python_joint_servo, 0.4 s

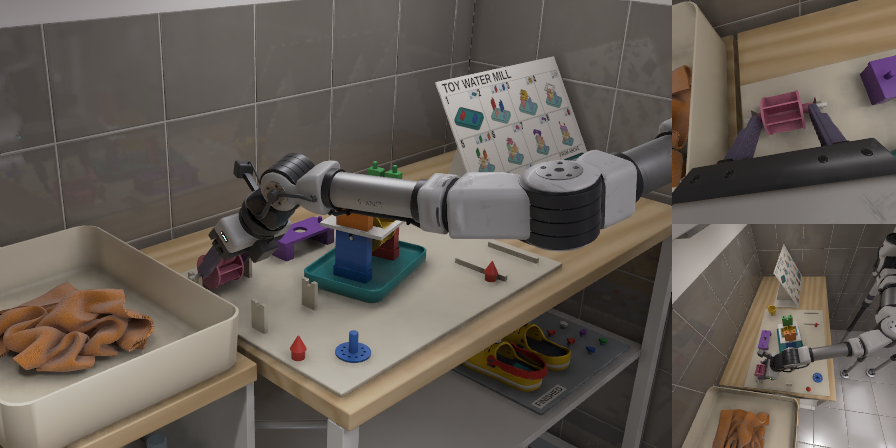R joints -77 81 92 70 87 45 17, 851 401 54, 65 -6 -76, -9 -100 0, 66. Torso joints 639. Base. Camera 28 1183 590, 57 -73 -38, -78 -62 2
arm.servo_j([-1.343, 1.409, 1.606, 1.218, 1.520, 0.790, 0.294])
arm.gripper.move(0.066)
torso.move(0.639)
base.move(0.000, 0.000, 0.000)

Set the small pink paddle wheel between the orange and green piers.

arm.gripper.move(0.052)
